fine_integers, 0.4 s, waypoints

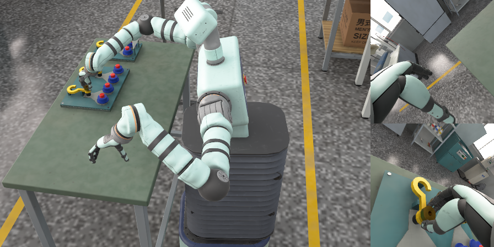R 651 -235 865, 0 1 -100, 72 -69 0, 22, tips 9 22 104, 18 57 105, 3 56 105. L 392 428 1088, 0 0 -100, -100 0 0, 81, tips 13 10 103, 18 -89 104, 3 -89 105. Base. Camera 100 1316 2022, 5 -75 -66, -100 -5 -2
65138,-23461,86515,-28830,-12301,-68,2230,887,2156,10413,1792,5723,10504,334,5569,10461,39193,42811,108753,22194,-22213,-13,8060,1269,1030,10332,1783,-8899,10428,347,-8948,10526,0,0,0

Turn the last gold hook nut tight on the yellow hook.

65253,-23484,86559,-29569,-10647,-4,3012,955,1753,10426,1806,6188,10511,331,6042,10462,39216,42791,108754,22193,-22218,-26,8060,1268,1029,10332,1784,-8899,10428,347,-8948,10526,9,0,-1
